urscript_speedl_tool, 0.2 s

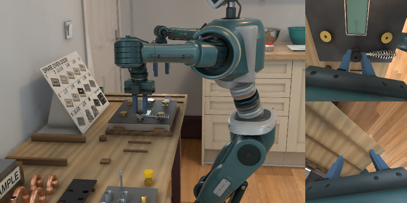R 35 431 1998, -1 100 0, 72 1 69, 70. L -59 471 1498, 0 100 1, 94 1 -35, 27. Base. Camera 558, -1 28 96, 100 2 0

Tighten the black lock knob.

speedl(in_tool([0.000, 0.000, 0.000, 0.00, 0.00, 0.00]), a=5) # right
rq_move(94) # right
speedl(in_tool([-0.001, 0.000, 0.000, -0.02, 0.05, 2.20]), a=5) # left
rq_move(213) # left
set_base([0.000, 0.000, 0.00])
